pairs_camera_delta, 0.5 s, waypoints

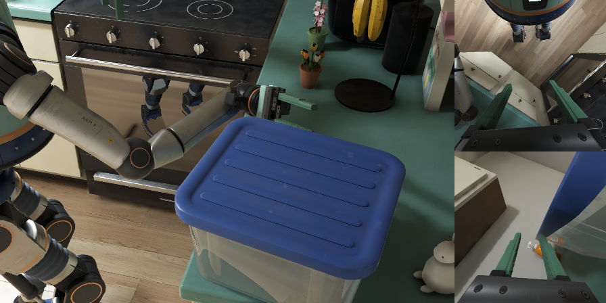R 157 -62 1064, 57 29 -77, -13 96 26, 39. L -268 -337 1279, -2 78 62, -52 -54 66, 80. Camera 807, 2 -78 -62

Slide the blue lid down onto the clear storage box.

R: position x=-3 y=+4 z=-4 rotation rx=-0.1 ry=+0.2 rz=+0.1 grip=+1 | L: position x=+0 y=+0 z=+0
